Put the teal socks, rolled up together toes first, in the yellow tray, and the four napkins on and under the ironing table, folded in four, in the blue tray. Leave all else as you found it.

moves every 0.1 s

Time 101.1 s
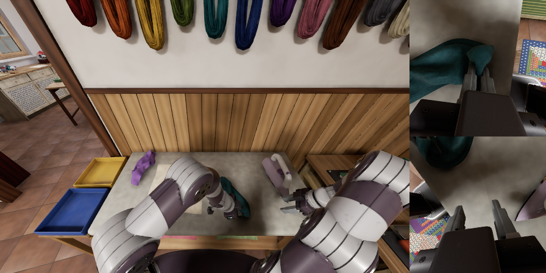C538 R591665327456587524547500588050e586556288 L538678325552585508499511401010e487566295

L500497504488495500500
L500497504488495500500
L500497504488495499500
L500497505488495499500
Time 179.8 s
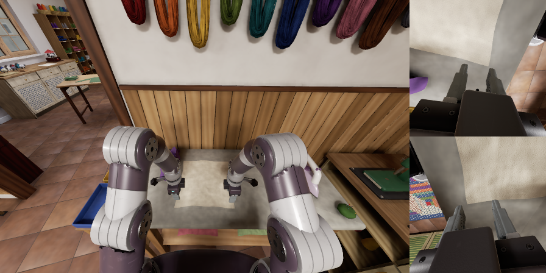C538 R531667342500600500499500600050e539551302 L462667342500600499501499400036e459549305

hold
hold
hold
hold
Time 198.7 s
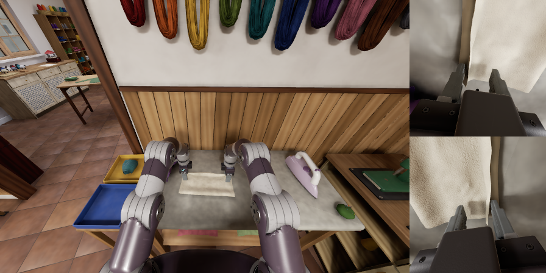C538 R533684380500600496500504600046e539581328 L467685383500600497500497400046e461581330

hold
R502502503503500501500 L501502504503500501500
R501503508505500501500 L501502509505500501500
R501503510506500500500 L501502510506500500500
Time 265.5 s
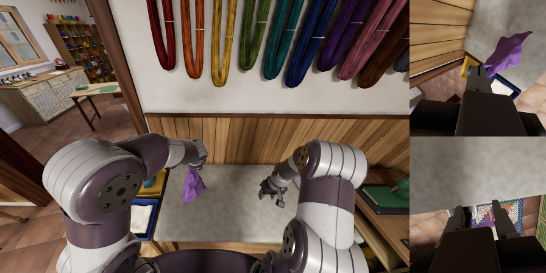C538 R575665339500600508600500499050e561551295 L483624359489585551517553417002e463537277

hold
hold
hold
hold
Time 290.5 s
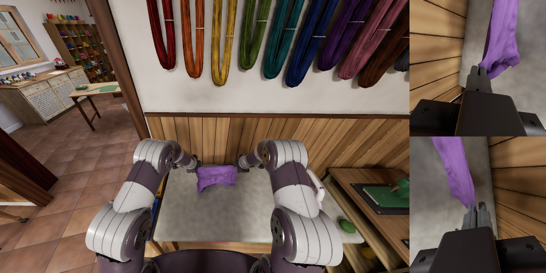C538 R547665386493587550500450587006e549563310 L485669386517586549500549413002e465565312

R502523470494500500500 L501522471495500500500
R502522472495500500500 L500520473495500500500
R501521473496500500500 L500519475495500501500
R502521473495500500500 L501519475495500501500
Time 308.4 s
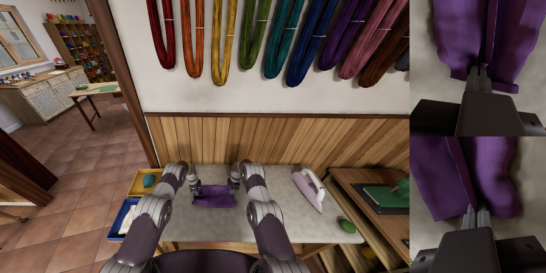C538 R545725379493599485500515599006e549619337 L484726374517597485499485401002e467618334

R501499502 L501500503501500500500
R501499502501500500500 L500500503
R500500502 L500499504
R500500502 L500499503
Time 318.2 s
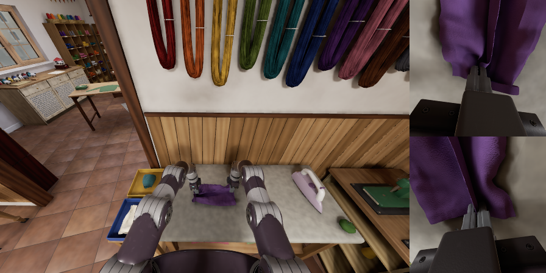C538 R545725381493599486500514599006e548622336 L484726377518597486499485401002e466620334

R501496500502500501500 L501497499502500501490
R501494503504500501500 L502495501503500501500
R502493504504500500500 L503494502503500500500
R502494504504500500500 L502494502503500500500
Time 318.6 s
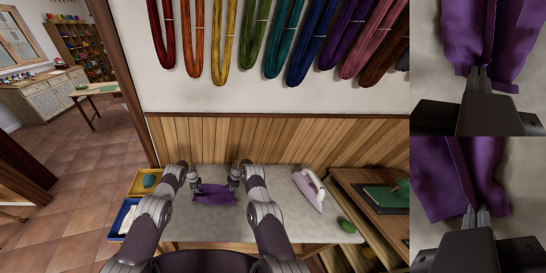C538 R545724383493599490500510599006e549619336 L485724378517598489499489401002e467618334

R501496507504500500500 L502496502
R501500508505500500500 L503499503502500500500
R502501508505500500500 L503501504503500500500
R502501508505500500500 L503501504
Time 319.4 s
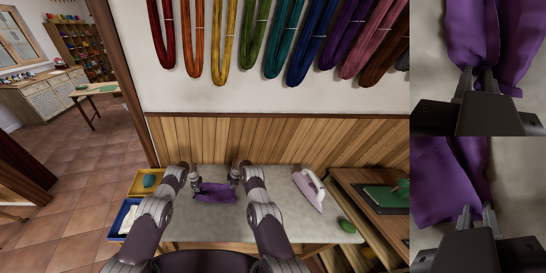C538 R546725391493600499501501600022e549622336 L486726383517598494499494400022e467620334

R500499507505500501500 L501499509505500500500
R501499507505500500500 L500499509505500500500
R501499504 L500499505
hold
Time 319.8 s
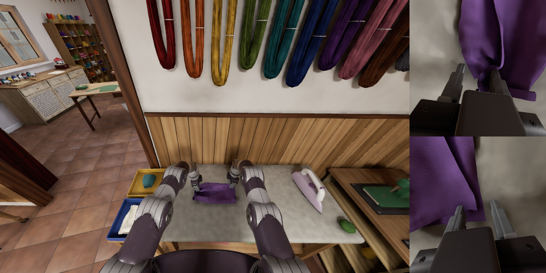C538 R546725395493600505501495600046e549623336 L486726387517599500499500400046e467622334

hold
hold
hold
R501489493501500500503
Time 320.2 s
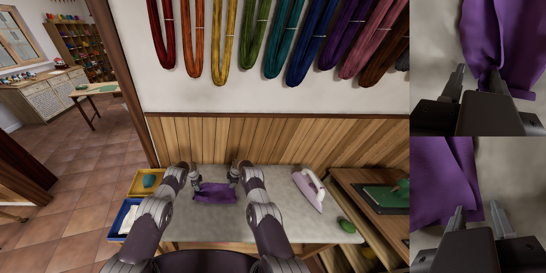C538 R546724395493600505501495600048e549623336 L486726387517599500499500400046e467622334

R501480490501501500500
R501484489500508501500
R501494489499515501500
R501499491499518501500
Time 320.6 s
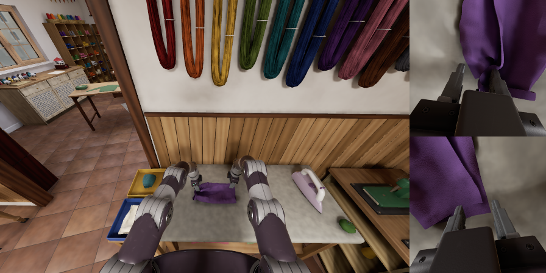C538 R546719392493600507516495599049e549613337 L486725387517599500499500400046e467622334

R501500491499519501500
R501500491499519502500
R501500491499518502500
R501499491499518501500
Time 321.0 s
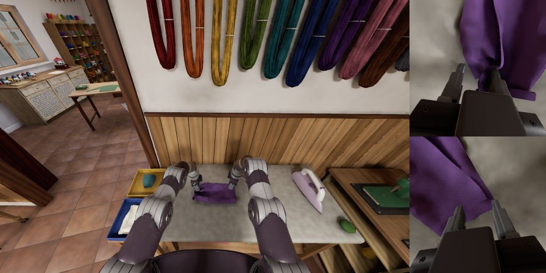C538 R546719389493599507543496590049e549610337 L486725387517599500499500400046e467622334

R502499491499519501500
R501499491499519501500
R501500491500519501500
R501500491500519501500
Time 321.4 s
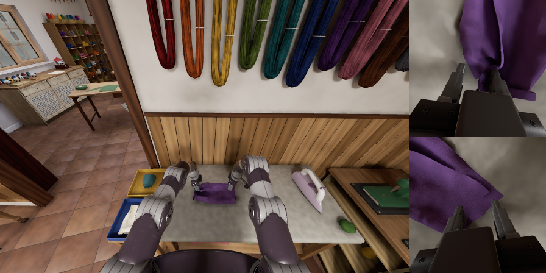C538 R546719386494599508564498577049e549607336 L486726387517599500499500400046e467622334

R501499491499518502500
R501499491499518502500
R502500492499518501500
R502500491499519501500
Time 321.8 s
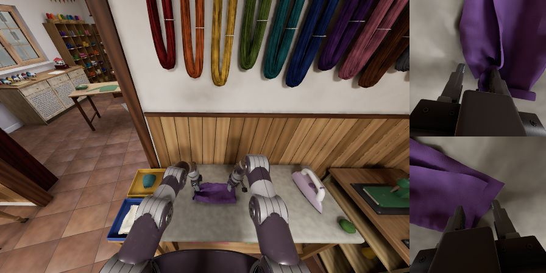C538 R546719383494599509585500553049e549604336 L486725387517599500499500400046e467622334

R501500491499519501500
R501499492500519501500
R501500492500518501500
R502500491499518501500
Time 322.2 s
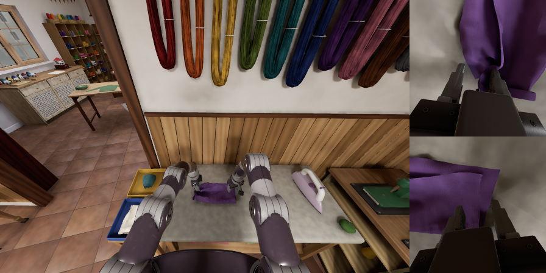C538 R547719380496599510596501527049e549602336 L486725387517599500499500400046e467622334

R502500491499518502500
R501500491499519502500
R501501492499517501500
R501510494500510501500
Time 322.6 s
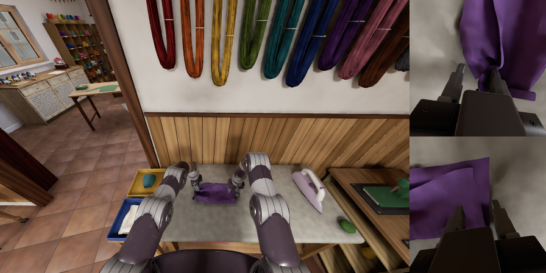C538 R547719378496599509600503501049e549601336 L486725387517599500499500400046e467622334

R501519497
R501515498500501500500
R501505498500500500500
R501500498
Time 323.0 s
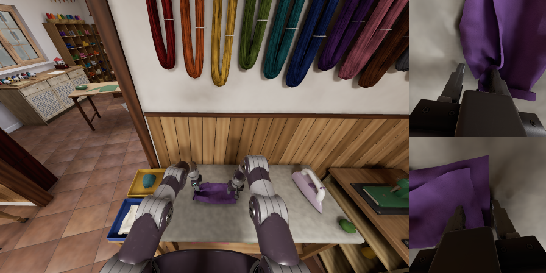C538 R547724377496599509600504500049e548605336 L486726387517599500499500400046e467622334

hold
R501500498
R501502498
R501504498
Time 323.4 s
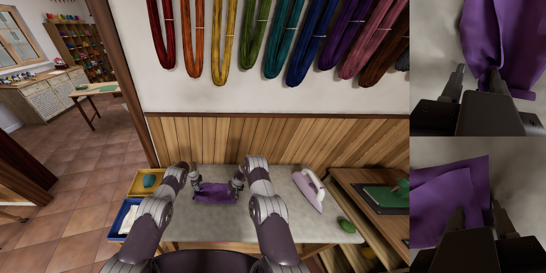C538 R547725377496599509600504500049e549606336 L486726387517599500499500400046e467622334

R501505498
R501506498500500500500
R501506498
R501505498
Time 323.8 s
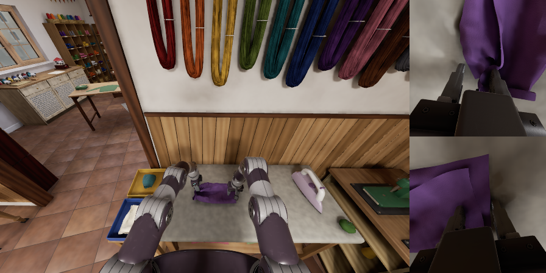C538 R547727377497600509600503500049e549608337 L486725387517599500499500400046e467622334

R501505498
R501500498
hold
hold
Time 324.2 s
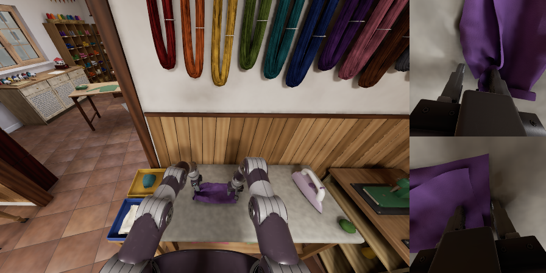C538 R547727377497600509600503500049e549608337 L486726387517599500499500400046e467622334

hold
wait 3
R501501499
hold
R501502499
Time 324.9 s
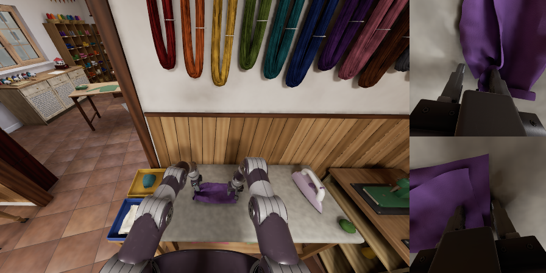C538 R547727378497600509600503500049e549608337 L486725388517599500499500400046e467622334

R500502499500500500497
R499502499
R498502499500500501493
R497501498
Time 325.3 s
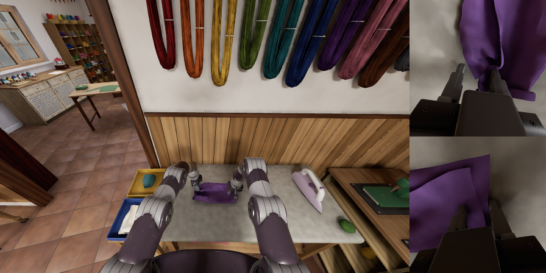C538 R546727378497600508600503499041e548609337 L486726388517599500499500400046e467622334

R497502498501500502494
R496502498
R496501498500500502494
R496502498
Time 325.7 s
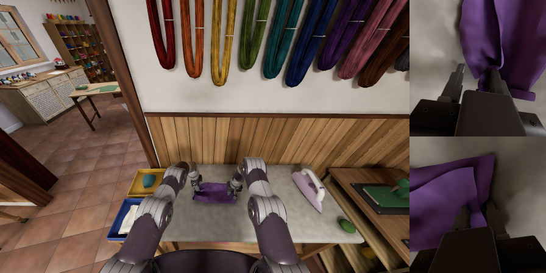C538 R545727377496600509600504499032e547609337 L485725388517599500499500400046e467622334

R496501499500500502494
R496501499
R497501499501500502494
R497501498501500503500
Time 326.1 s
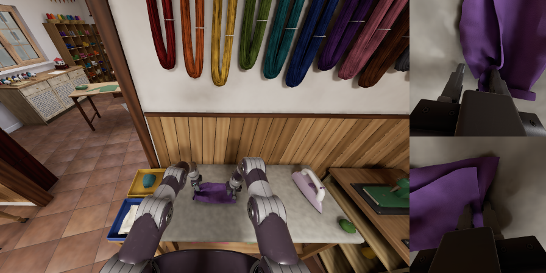C538 R543727378494599509600506500021e547609337 L486725388517599500499500400046e467622334

R497501498500500503494
R497501498500500504500
R497501498500500505495
R497501498500500505500
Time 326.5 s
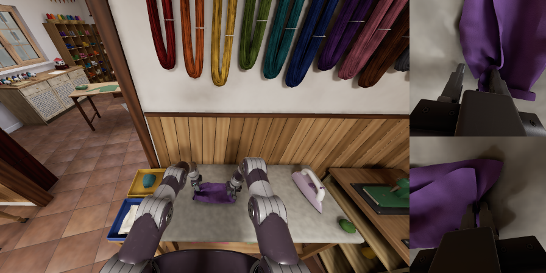C538 R542727378489599508599511499011e548609337 L486725388517599500499500400046e467622334

R498501498500500504497
R499502498
R500502497501500501497
hold
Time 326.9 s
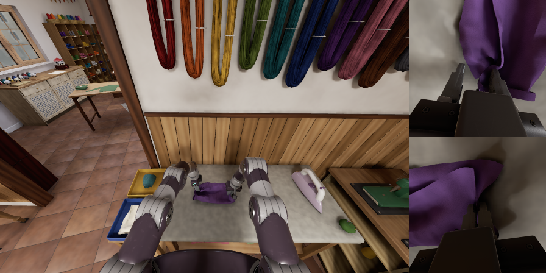C538 R541727378487599509599514500008e549609337 L486725388517599500499500400046e467622335

R500502497
hold
R500503497500500500497
hold
R501503496
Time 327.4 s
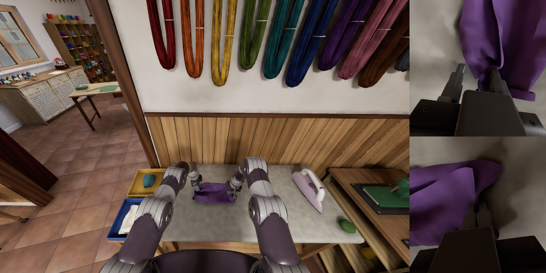C538 R541726378487599509599513500007e549609337 L486725388517599500499500400046e467622335

L500500498501500501500
L500501499502500504500
L499503501503499506500
L499503502503499505500
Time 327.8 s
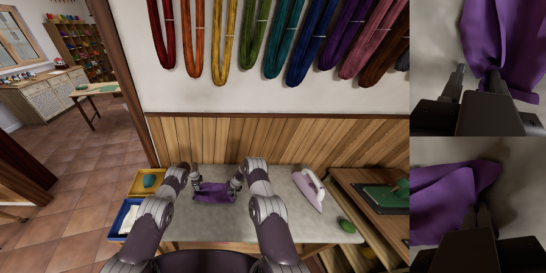C538 R541726378487599509599514500007e549608337 L485726388513599502500502400046e468622334

L498501502502500503500
L496500501501500502500
L496500501501500502500
L497500502
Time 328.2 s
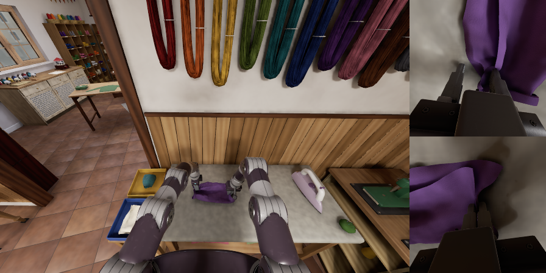C538 R541726378487599510599514500007e549608337 L484727390509600504500504400046e468624334

L497499502
L497499502501500501500
L497499501501500502500
L497499501
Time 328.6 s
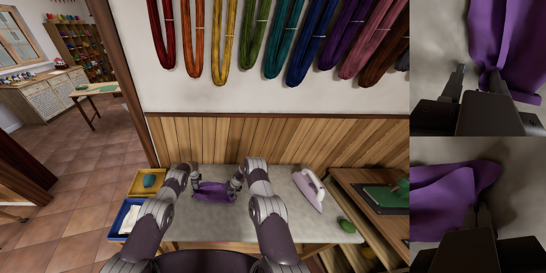C538 R541726378487599509599514500007e549608337 L482727393507600505500505400046e468626334

L496499501
L496499500
L497499500
L497499500
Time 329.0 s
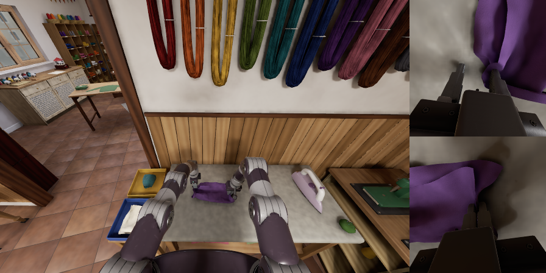C538 R541726378487599509599514500007e549608337 L481727395507600505499505400046e467629334

L496499499
L496498499
L496498498
L497498497
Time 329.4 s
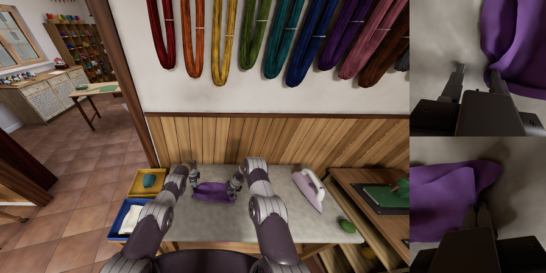C538 R541726378487599509599514500007e549608337 L479727397507600505500505400046e466633333

L498498495
L499497494
hold
hold
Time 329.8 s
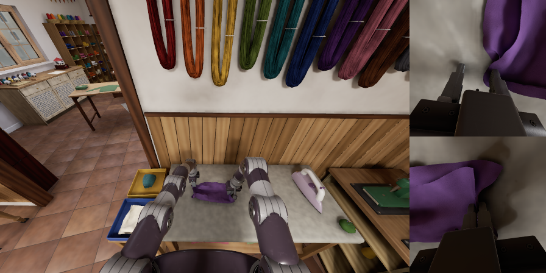C538 R541726378487599509599514500007e549608337 L478727397507600505499505400046e465634333

hold
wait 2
L495498494503500501500
L489498494505500501500
L487498494505499501500
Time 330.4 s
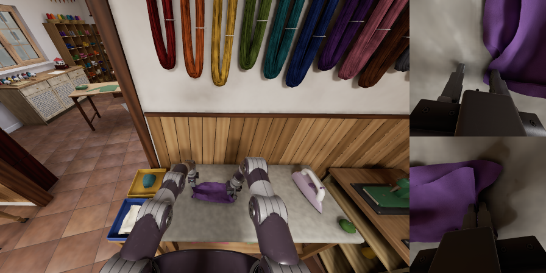C538 R541726378486599509599514500007e549608337 L476727397506599508499509400046e464628334

L487499494504499501500
L487499495
L486499495501500501500
L486499495501500501500
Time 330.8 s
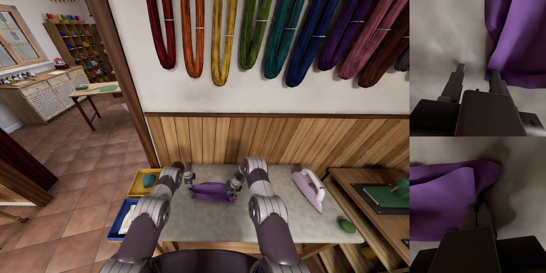C538 R541726378486599509599514500007e549608337 L470727396506599512500512401046e462622335

L487498495501499500495
L495493493500492499500
L502489491498485499494
L506486491496481499500
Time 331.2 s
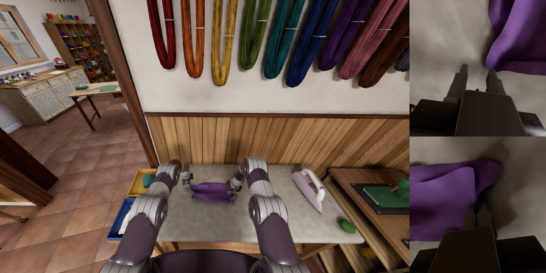C538 R541726378487599509599514500006e549608337 L467724394505599513512512401035e460617335

R501504496 L506487490496481498495
L506487490496481498500
L507488490496481498496
L508491491497481498500
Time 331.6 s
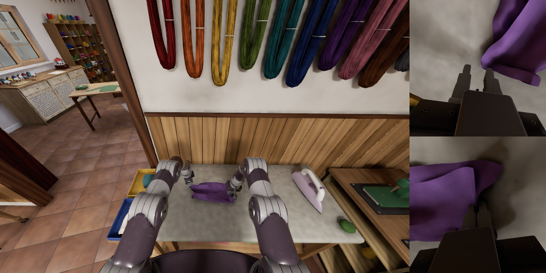C538 R541726378487599509599514500007e549608337 L469719390505600508540506408026e462611335

L509496492498481498497
L509499492498481498500
L510499492499482497496
L510499491499482497500
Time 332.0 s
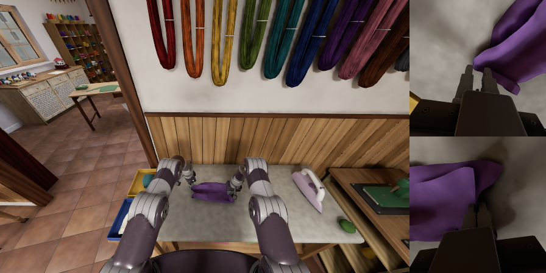C538 R541726378487599509599514500007e549608337 L473718388506600508564502423019e464608335

L509499491498482498496
L510499492499481498500
L510499492499481498496
L510499492498481497500
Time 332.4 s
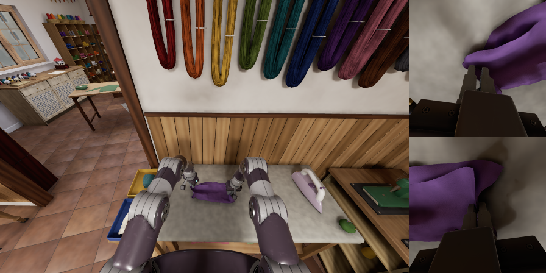C538 R541726378487599509599514500007e549608337 L477717385507599508583498444011e466606334

L509499492498481497500
L509498492499482498500
L510498492499482498496
L510499492499482497500
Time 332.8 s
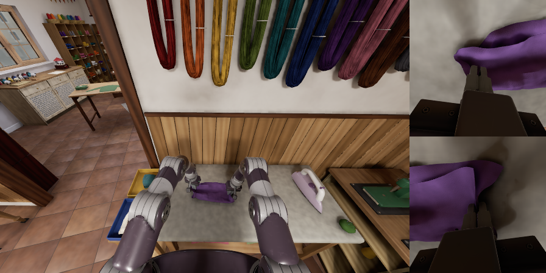C538 R541726378487599509599514500007e549608337 L480717382509599508595494469004e468604333

L510499493499482497495
L509499492498481498500
L509500492499482498500
L510506493499489498500
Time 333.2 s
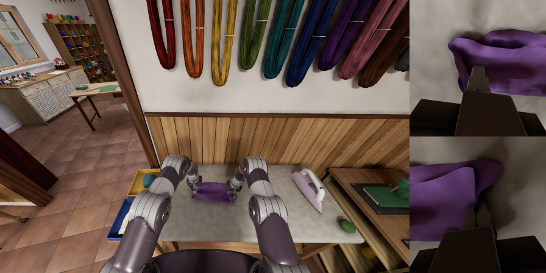C538 R541726378487599509599514500007e549608337 L484717379510599509599490497000e470602332

L510512494500497497500
L509515494500500497500
L508515494500500498500
L505512496500500498500
